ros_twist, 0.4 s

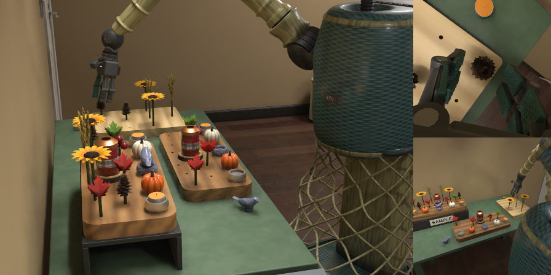R 633 -787 111, 25 -3 -97, -9 -100 0, 58. Camera 1636 1153 746, -58 -73 -35, -78 62 0

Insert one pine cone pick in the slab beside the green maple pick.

twist: {linear: {x: 0.017, y: -0.002, z: -0.072}, angular: {x: 0.00, y: 0.00, z: 0.00}}
gripper: {position: 0.058}
